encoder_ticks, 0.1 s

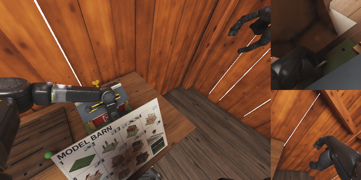R joints 151 92 -108 122 -95 64 -155, 406 -371 1291, 50 9 -86, 85 15 50, 51, tips 15 14 124, 24 80 125, 6 80 125, -10 40 66, -22 39 60. L joints 85 29 -112 100 104 -64 -88, 348 96 844, 22 13 -97, 86 45 26, 3, tips 15 -27 125, 21 -45 117, 5 -45 114, -10 -40 66, -22 -39 60. Torso joints 339. Base. Head -4 46. Camera 77 -7 1431, 68 -4 -73, -7 -100 0
3763,3093,822,3436,968,2780,290,51,15,14,124,24,80,125,6,80,125,-10,40,66,-22,39,60,3016,2377,771,3189,3232,1314,1049,3,15,-27,125,21,-45,117,5,-45,114,-10,-40,66,-22,-39,60,339,0,0,2048,2005,2575

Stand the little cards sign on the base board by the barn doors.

3763,3093,822,3436,968,2780,290,51,15,13,125,24,80,125,6,80,125,-10,40,66,-21,40,59,3016,2377,771,3188,3232,1314,1048,7,15,-26,125,22,-48,117,4,-48,115,-10,-40,66,-21,-39,60,339,0,0,2048,2004,2575
